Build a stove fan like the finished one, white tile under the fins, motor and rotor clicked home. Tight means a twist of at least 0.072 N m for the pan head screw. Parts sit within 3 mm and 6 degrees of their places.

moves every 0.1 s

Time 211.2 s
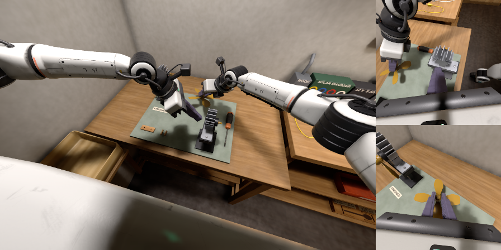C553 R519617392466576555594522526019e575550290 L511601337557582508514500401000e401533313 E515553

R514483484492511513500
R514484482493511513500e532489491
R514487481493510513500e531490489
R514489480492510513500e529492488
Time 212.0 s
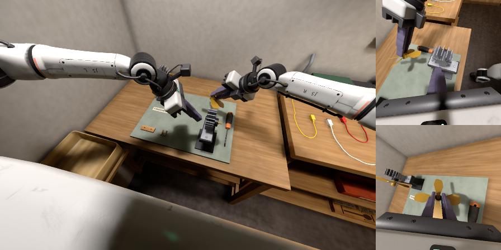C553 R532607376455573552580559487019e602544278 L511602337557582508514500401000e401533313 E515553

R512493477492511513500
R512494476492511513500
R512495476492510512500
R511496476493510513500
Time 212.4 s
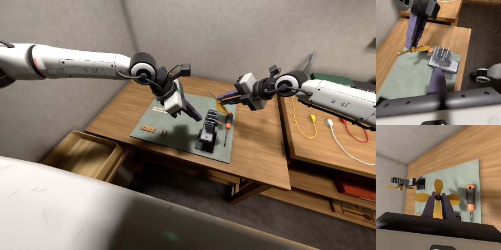C553 R537604365450570551563570467019e612544269 L511602337557582508514500401000e401533313 E515553

R510496476493510513500
R510497475492510513500
R510496475492511513500
R509497475492511513500
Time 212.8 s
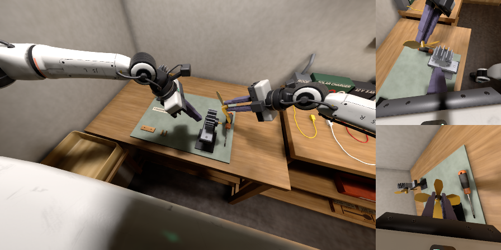C553 R542602354445565552542576450019e621545258 L511602337557582508514500401000e401533313 E515553

R509498475492510513500
R508498475492510513500
R507498475493511513500
R505499474493511513500e512496474
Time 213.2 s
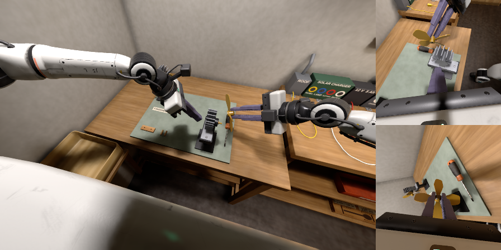C553 R545601344442560555517575436019e627545247 L511602337557582508514500401000e401533313 E515553

R503499473492510513500e510498475
R501499474492510512500e509499475
R496500476493510512500e506500480
R491500479493510512500
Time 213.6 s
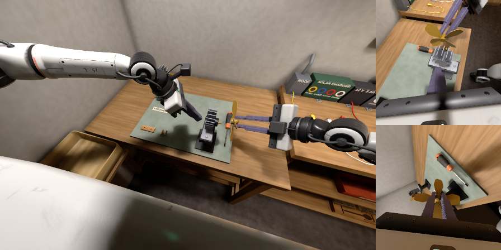C553 R546601332440555558492568428019e631544236 L511601337557582508514500401000e401533313 E515553

R487500485494508510500
R486500492496505507500
R489500498498503504500
R494500500499501502500
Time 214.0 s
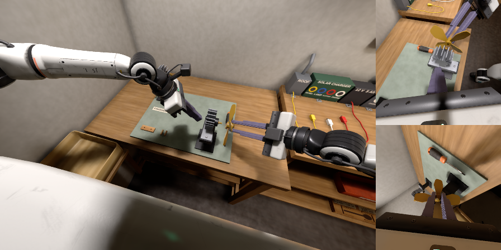C553 R541601328439552560478562425019e631547234 L511601337557582508514500401000e401533313 E515553

R497500500
hold
hold
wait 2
R499500501 L501500500
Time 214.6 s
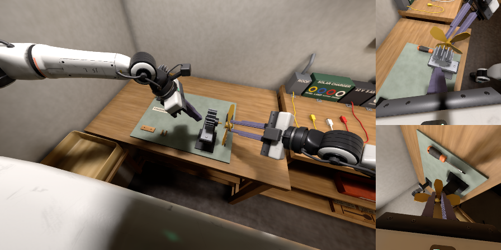C553 R540601328439552560478562424019e631548235 L511601337557582508514500401000e401533313 E515553

R497500502 L503500500
R496500502500501499500 L505501500
R495500503 L506501499
R494500503 L506500499501500501500
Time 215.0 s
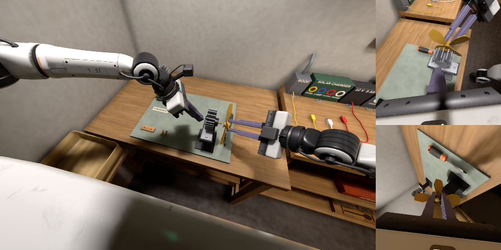C553 R538601329440552560478562425019e631549236 L513602337557582508514500401000e402533314 E515553

R493500503 L505500500
R493500502 L504500500
R494500502
R495500501 L501500500
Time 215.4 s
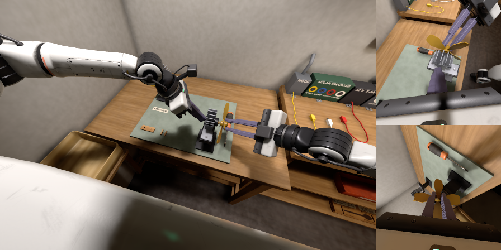C553 R535601330440552560478562425019e629551239 L514602337556582508514501401000e404532315 E515553

R497500501
hold
hold
hold
R498500500 L501500499
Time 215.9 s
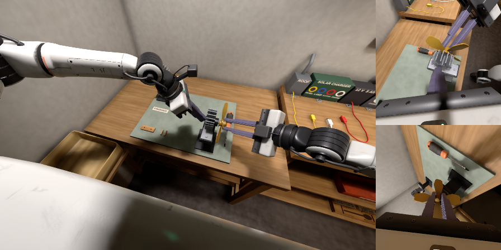C553 R535601330440552560478562425019e629552239 L515602337556582508514501401000e404532315 E515553

R497499500 L502499499
R495498499 L503499498500500499500
R492498499500499501500 L505498497
R490497499e499497506 L507497496500501498500
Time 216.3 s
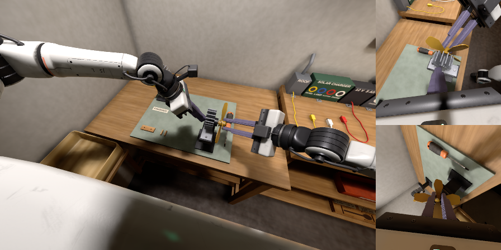C553 R534601330440553561477562425019e629552239 L515602337556582509514501401000e404532315 E515553

R488496500500498502500e497500508 L509497495
R485495500501497502500e497502508 L511496494e505497503
R483494500 L514496492499502497500e506496503
R481494500502497503500 L516495491499502496500e506498503
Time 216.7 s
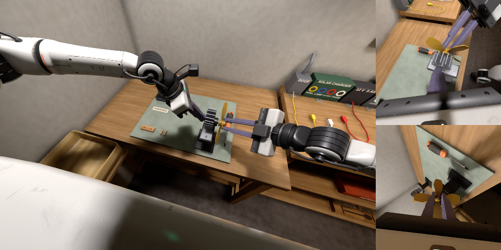C553 R534600330441553561477561424020e629551240 L515601336556583509515501401000e405530315 E515553

R479493500 L517494491e505501503
R479493500502496504500 L518494490
R479494500 L519494490499503495500
hold
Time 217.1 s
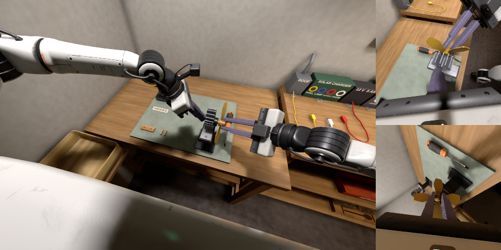C553 R533600330441553561477561424020e629552240 L515601336554583510515501401000e406530315 E515553

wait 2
R481495501 L516495491
R484496502502496503500 L514496492499504494500
R487498502501497502500 L511497493499504495500
R491499502 L507498495
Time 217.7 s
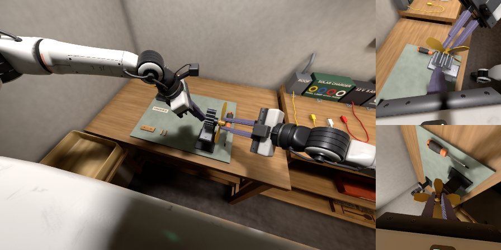C553 R533600330440553561477561424020e629552240 L515601337555583509514501401000e405531315 E515553

R495501502501498501500 L503500496499503497500
R499502502501499500500 L499501498
R502502502500500500500 L495501501499502499500
R504502501 L493501502
